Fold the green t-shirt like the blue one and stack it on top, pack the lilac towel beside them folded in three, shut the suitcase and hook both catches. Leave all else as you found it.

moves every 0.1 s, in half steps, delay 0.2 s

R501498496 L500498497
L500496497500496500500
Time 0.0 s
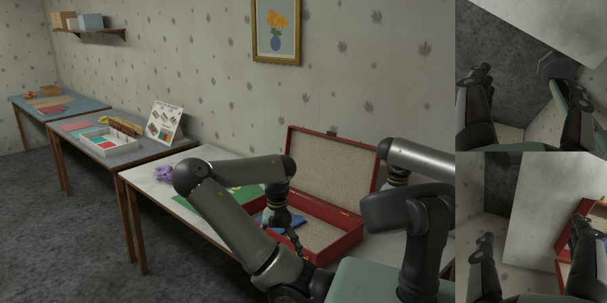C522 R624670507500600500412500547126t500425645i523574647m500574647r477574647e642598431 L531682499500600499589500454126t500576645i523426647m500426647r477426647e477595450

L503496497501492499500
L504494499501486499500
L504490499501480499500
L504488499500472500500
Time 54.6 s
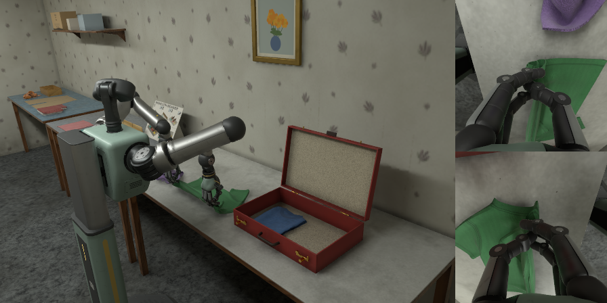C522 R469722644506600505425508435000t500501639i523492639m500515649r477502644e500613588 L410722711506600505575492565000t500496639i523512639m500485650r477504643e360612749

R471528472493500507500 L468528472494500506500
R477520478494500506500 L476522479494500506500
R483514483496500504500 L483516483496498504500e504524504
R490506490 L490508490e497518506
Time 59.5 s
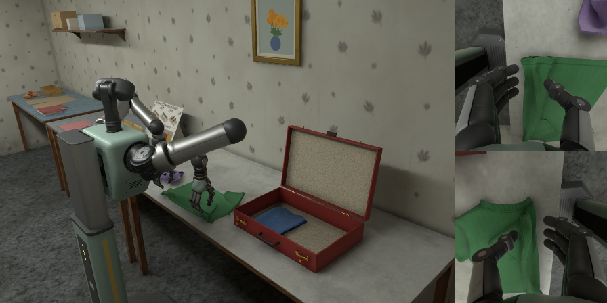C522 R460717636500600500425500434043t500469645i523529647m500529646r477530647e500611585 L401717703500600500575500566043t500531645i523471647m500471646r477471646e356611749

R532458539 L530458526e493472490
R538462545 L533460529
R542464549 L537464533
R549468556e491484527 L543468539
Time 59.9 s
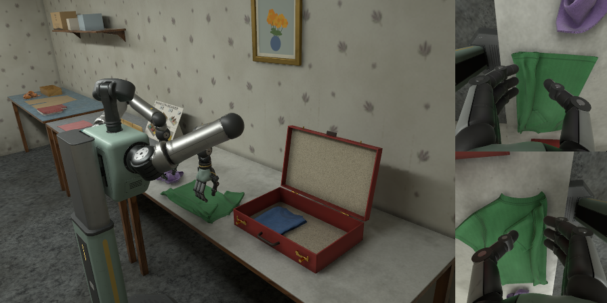C522 R467706645500600500425500434043t500469645i523529647m500529646r477530647e497604586 L408706709500600500575500566043t500531645i523471647m500471646r477471646e353604747

R552472561500500500500e489484534 L546472542
R558476567e488490547 L550478546
R559482568e490496551 L552482547500500500500
R555488564e490500551 L549486544
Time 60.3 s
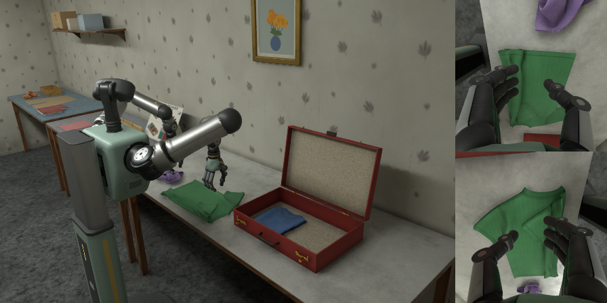C522 R476701656500600500425500434043t500469645i523529647m500529646r477530647e495602590 L416700716500600500575500566043t500531645i523471647m500471646r477471646e355602746

R546492556e490502548 L542492537
R536494543 L532496528
R526496531 L523496519
R512498514 L511498508
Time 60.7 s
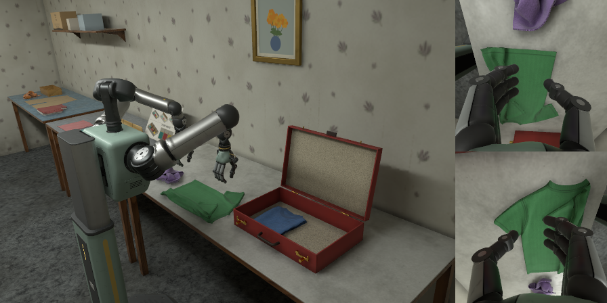C522 R489698672500600499425499434043t500469645i523529647m500529646r477530647e493601602 L428698727500600500575501566043t500531645i523471647m500471646r477471646e361601744

R503498503
hold
hold
R500504506t500502500i500498500m500499500r500498500 L501502501t500499500i500502500m500501500r500501500
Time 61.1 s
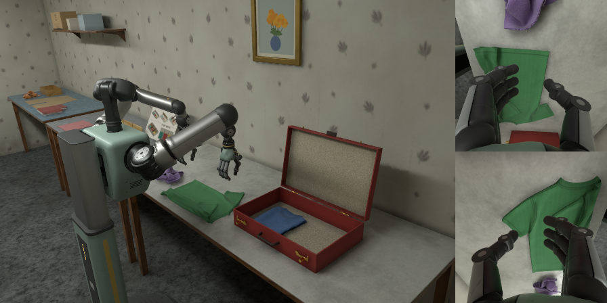C522 R492698675500600500425500434043t500469645i523529647m500529646r477530647e492601604 L431698729500600500575500566043t500531645i523471647m500471646r477471646e362602744

R503508514t500505500i500495500m500495500r500495500 L504508504t500496500i500505500m500504500r500505500
R509516522i500495500 L509516505
R512520528t500505500i500495500m500495500r500495500 L511522508499500501500t500496500i500505500m500504500r500505500
R513528535499500501500t500503500i500498500m500499500r500498500 L513528510t500496500i500504500m500504500r500505500
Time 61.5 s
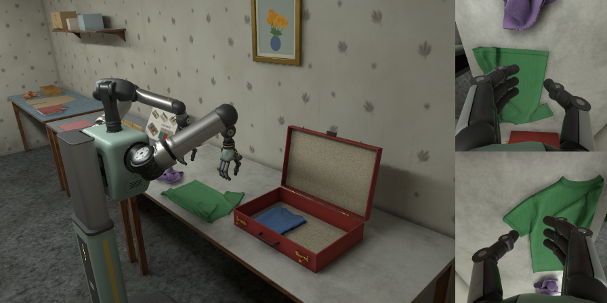C522 R492699677500600500425500434038t500471645i523526647m500527646r477527647e492603607 L431699730500600500575500566039t500529645i523474647m500473646r477473646e364603744

R513534538t500514496i500492498m500493498r500493498 L514534508t500496500m500504500r500503500
R512536539t500501500i500499500m500499500r500499500 L516536510500500500500t500500501i500501500m500499500r500499500
R512538537t500510497i500494499m500495499r500494499 L513538510499500501500t500492498i500505499m500503499r500504499
R510540529500500500500t500496502i500502501m500501501r500502501 L511540505t500499500i500501500m500500501r500501500
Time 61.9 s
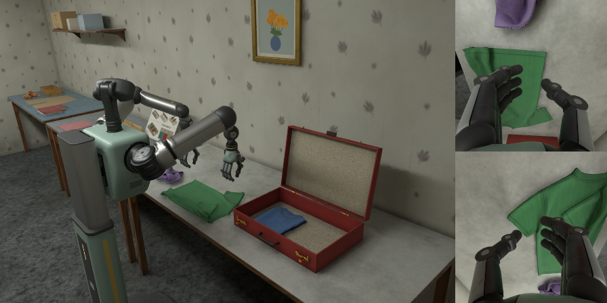C522 R496706686499600499425498434025t500479644i523521646m500522646r477521646e490608617 L435706732499600499575502566030t500525644i523478646m500477646r477478646e368607744

R509542525m500501501 L510542504t500496499i500502500m500501500r500502500
R507544521500500500500 L509544505499500501500t500488496i500506498m500506498r500506498e525522497
R506544517i500502500r500501500 L507544504t500501500i500499500m500500501r500499500
R504546513500500500500t500498500 L506548503t500503502m500500501r500498501
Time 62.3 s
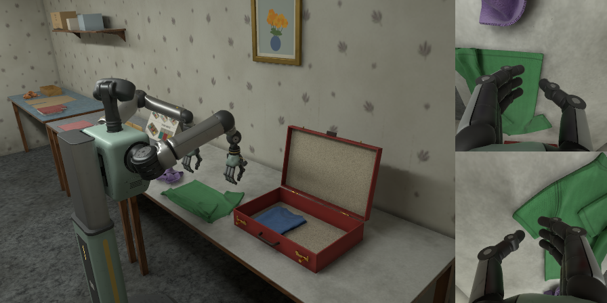C522 R498715693499600498425498434026t500478645i523521647m500522646r477522646e488615625 L437715734498600498575503566027t500522644i523480646m500478646r477480646e373612744

R504548510 L504548501
R502544507 L503544500
R500538503 L501538499t500501500
R500528500 L501528499
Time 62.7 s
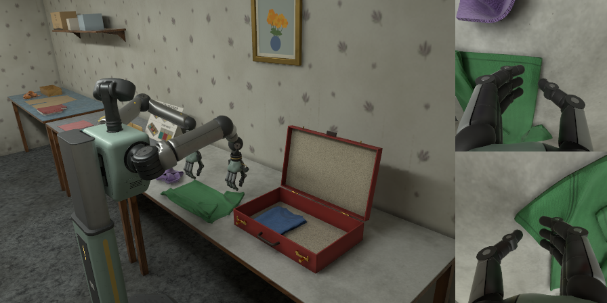C522 R499726696498600498425497434029t500476645i523522647m500522647r477522646e486623630 L439726735497600497575504566026t500522645i523480646m500479647r477479647e376618745

R499520499 L500518497
L499508499
hold
hold
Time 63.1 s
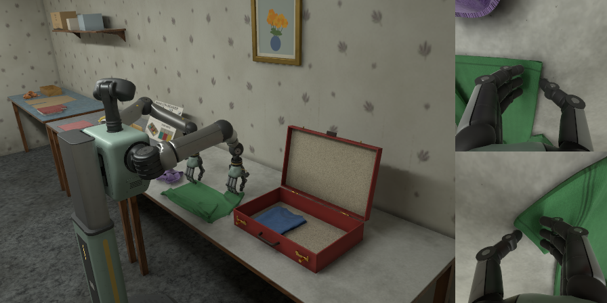C522 R499732696498600498425498434029t500476645i523522647m500522647r477522646e486626631 L439731735497600497575504566026t500523645i523480646m500479647r477479647e378621745

hold
hold
hold
R500498497
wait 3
R499502496 L500500497
R497504494 L500504497499500501500
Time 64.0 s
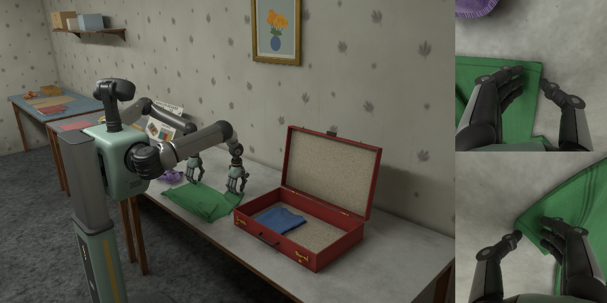C522 R500731696498600498425498434029t500476645i523522647m500522647r477522646e486626631 L439732735498600497575504566026t500523645i523480646m500479647r477479647e377621745

R496508493 L497508497
R496510493 L497510497500500503500
R497508494 L497508497500500503500
R497506497501500499500 L499504499499500501500
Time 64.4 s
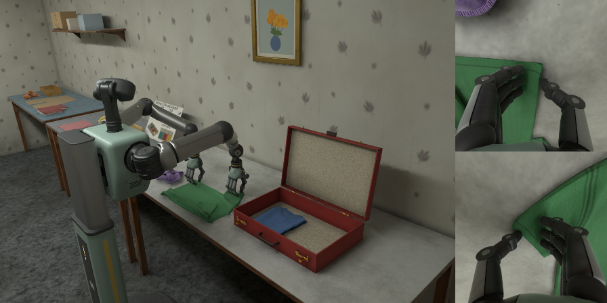C522 R499733695498600498425498434029t500476645i523522647m500522647r477522646e487627630 L439733735496600497575505566026t500522645i523480646m500479647r477479647e379622744

Rm500501500
Lt500501501i500499501
Rr500501501
R499504496
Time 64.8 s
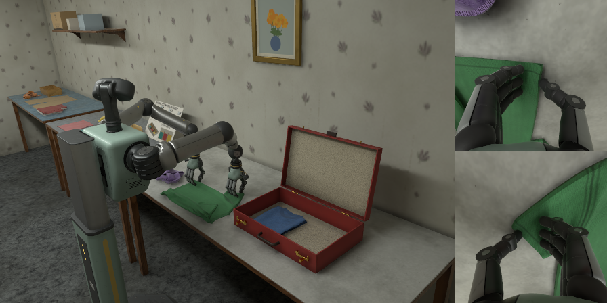C522 R499733695499600499425499434028t500476645i523522646m500522646r477522646e487627630 L439733735496600496575506566026t500522645i523479647m500479647r477479647e379623744

Rm500502501
Rt500502500i500499501m500500501r500500501 Lt500499501i500502500m500502500r500502500
Rt500505500i500496500m500496500r500496500 Lt500496500i500505500m500505500r500505500
Ri500495500m500495500r500495500 L497506497t500495500i500505500m500505500
Rt500505500i500495500m500495500r500495500 Lt500495500i500505500m500505500r500506500
Rt500505500i500495500m500496500r500496500 Lt500495500i500505500m500505500r500506500
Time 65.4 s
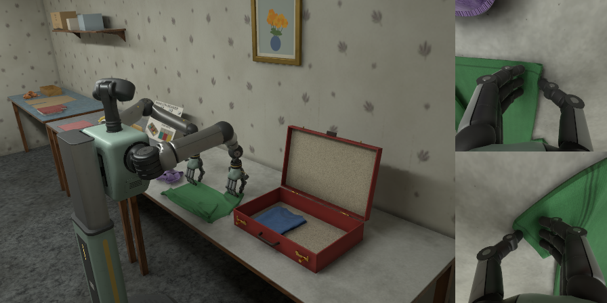C522 R499733695499600499425498434023t500479645i523519646m500519646r477519646e487627630 L439733735496600496575505566021t500520645i523483647m500482647r477482647e379623744

Rt500505500i500495500m500496500r500496500 Lt500495500i500505500m500505500r500506500
Rt500505500i500495500m500496500r500496500 Lt500495500i500505500m500505500r500506500
Rt500505500i500495500m500496500r500496500 Lt500495500i500505500m500505500r500506500
Rt500505500i500496500m500496500r500496500 Lt500495500i500505500m500505500r500506500
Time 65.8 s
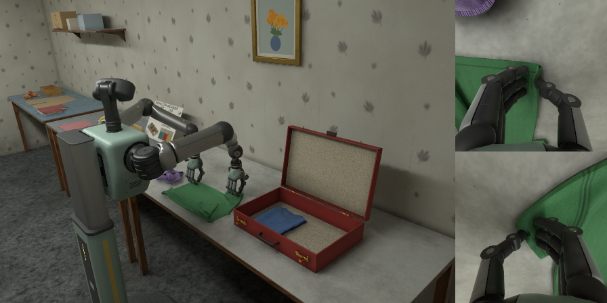C522 R499733695499600499425498434013t500484645i523514646m500514646r477514646e487627630 L439733735496600496575506566010t500515645i523488646m500487647r477488647e379623744

Rt500505500i500496500m500496500r500496500 Lt500495500i500505500m500505500r500506500
Rt500505500i500496500m500496500 Lt500495500i500504500m500505500r500506500
Rt500505500i500496500m500496500r500496500 Lt500495500i500504500m500505500r500506500
Rt500505500i500496500m500496500 L499506499t500494500i500504501m500506500r500505500
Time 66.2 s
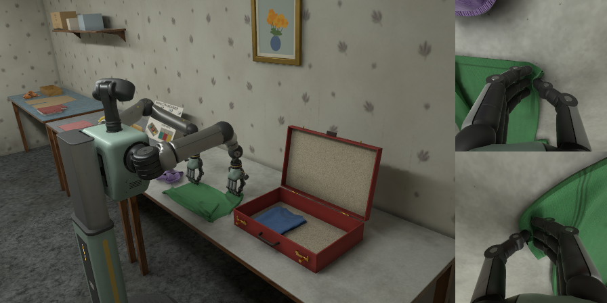C522 R499733695499600499425498434003t500489645i523509646m500510646r477510646e487627630 L439733735496600496575506566002t500512645i523494646m500492647r477495647e379623744

Rt500505500i500496501r500497501 Lt500498499i500505500m500501499
Rt500506499i500496500m500495500r500497500 Lt500496498i500501499m500503498r500502499
R499506499t500501499i500495500m500499500r500496500 Lt500483492i500507496m500511496r500509496
Ri500494500r500495500 Lt500472484i500512493m500517492r500515492
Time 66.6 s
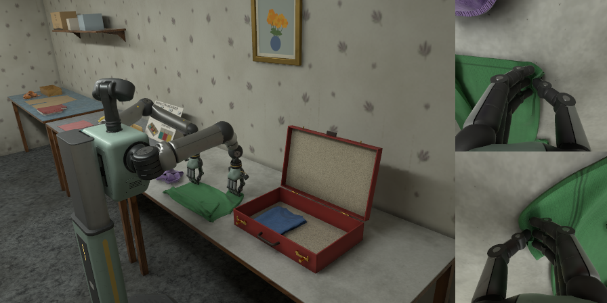C522 R499733695499600499425499434000t500491646i523506647m500509647r477506646e487627630 L439733735496600496575506566002t500511646i523497647m500492647r477498647e379623744

Rm500500499 Lt500465477i500516491m500522490r500518490
Rt500503499i500499500m500499500r500501500
Rt500515493i500495496m500493497r500496497 Lt500468478i500508496r500510494
Rt500526485i500489493m500486494r500490494 Li500503499r500505498
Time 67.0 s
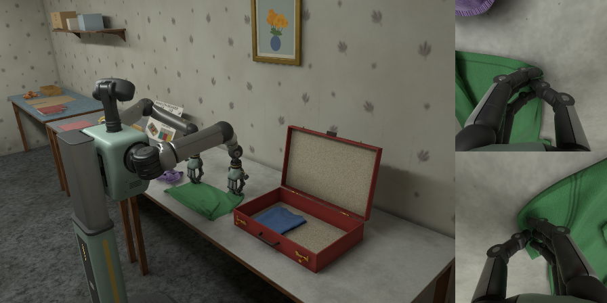C522 R499733695499600499425498434000t500491645i523501647m500509647r477502646e487627630 L439733735496600496575506566000t500505644i523509640m500489648r477511640e379623744

Rt500533478i500484491m500481491r500485492 Lt500474481
Ri500488494 Lm500527488r500503498
Rt500528480i500494497r500493497 Lt500477483
Rt500521484m500478490
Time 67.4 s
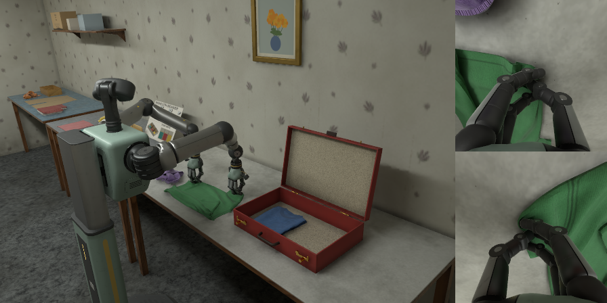C522 R499733695499600499425499434000t500498643i523490640m500513647r477492640e487627630 L439733735496600496575506566000t500500641i523512638m500486649r477513640e379623744

Rt500517488m500477490
Rt500516488m500476490
Rt500517488i500499500m500474490r500499500
Rt500519487i500498500m500472490r500498500
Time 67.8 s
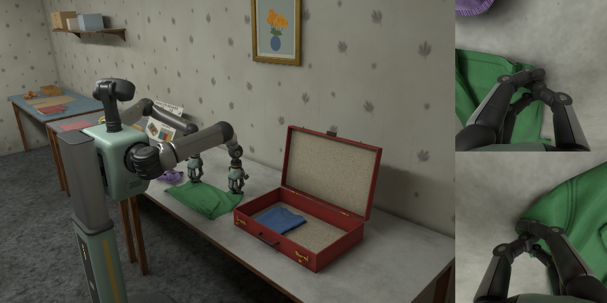C522 R499733695499600499425499434000t500505639i523486638m500514647r477488639e487627630 L439733735496600496575506566000t500500641i523512638m500486649r477513640e379623744

Rt500520486
Rr500498499
Rt500521484m500472488
hold
Rr500499500
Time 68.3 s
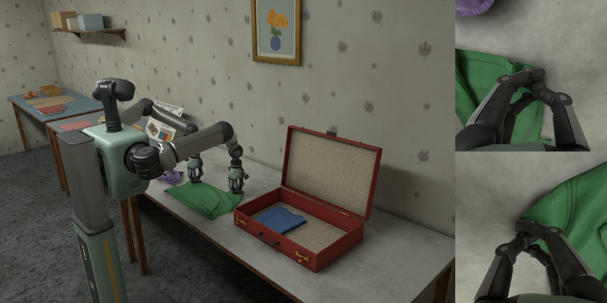C522 R499733695499600499425499434000t500506641i523484638m500514649r477485638e487627630 L439733735496600496575506566000t500500641i523512638m500486649r477513640e379623744

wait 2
R497504494 L496506496
R494498494 L494502494
R493488493 L493498496501500499500
R493478493501500499500e501480493 L493494496503500497500
R493472493m500470487 L494490494504500496500
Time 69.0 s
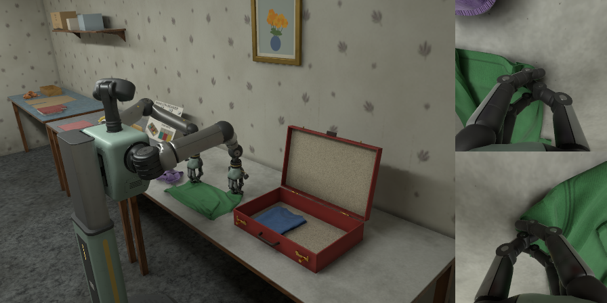C522 R498732695499600499425498434000t500506641i523484638m500515649r477485638e487626629 L439733735496600496575506566000t500499641i523512638m500486649r477513639e378622744

R493470493 L494488494504500496500t500480486
R493472493501500499500 L494488494503500497500t500482487m500529487
R493474493 L496488496503500497500i500501500m500530487
R496480493 L497490494t500480487i500503500m500533486
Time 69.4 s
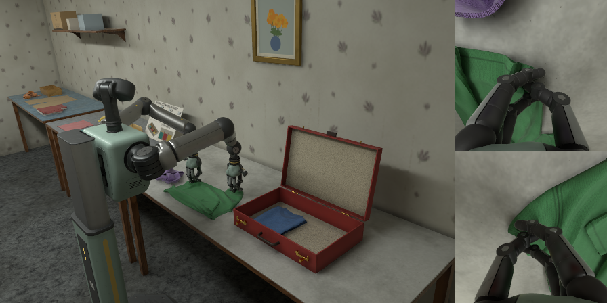C522 R497726694500600500425500434000t500506641i523484638m500515650r477485638e488621627 L438731734499600499575502566000t500496639i523512638m500484650r477515638e376621745

R497486494t500488504i500520508m500489497r500519508 L499492496501500499500t500479486r500501500
R497490497 L499496499m500534485
Rt500488504r500516507 Lm500535485
Rt500493502i500507503 Lt500480484i500501499
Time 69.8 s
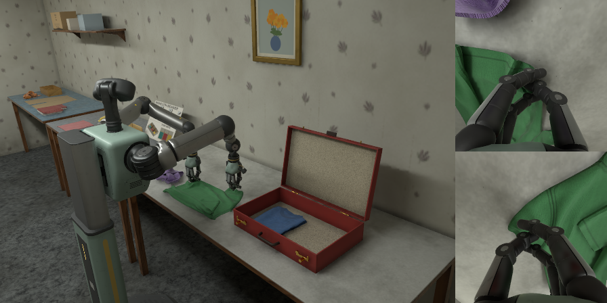C522 R497723693500600500425500434000t500501643i523497644m500513649r477497644e488619625 L438730734500600500575500566000t500495641i523515639m500482651r477515638e375620746

Rm500494498
hold
Lt500480484
Rt500501499
